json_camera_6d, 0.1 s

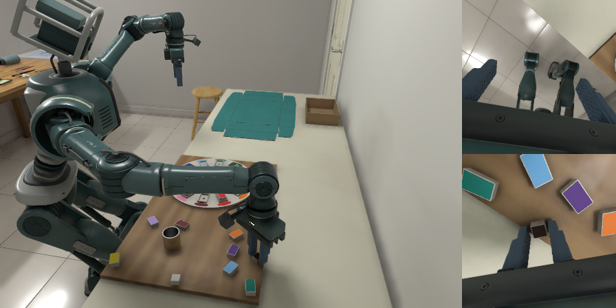R 63 237 762, -1 88 48, -63 -37 68, 26. L -207 -295 1264, -1 87 48, 24 47 -85, 110. Base. Camera 607, 1 -87 -48
{"right": {"position": [0.063, 0.237, 0.762], "rotation": [-0.775, 0.297, -0.558, -0.632, -0.375, 0.679], "gripper": 0.026}, "left": {"position": [-0.207, -0.295, 1.264], "rotation": [0.970, -0.112, 0.213, 0.241, 0.471, -0.848], "gripper": 0.110}, "base": [0.000, 0.000, 0.000]}

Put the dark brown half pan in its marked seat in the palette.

{"right": {"position": [0.064, 0.237, 0.763], "rotation": [-0.775, 0.304, -0.554, -0.632, -0.374, 0.679], "gripper": 0.014}, "left": {"position": [-0.207, -0.295, 1.264], "rotation": [0.970, -0.112, 0.213, 0.241, 0.471, -0.848], "gripper": 0.110}, "base": [0.000, 0.000, 0.000]}
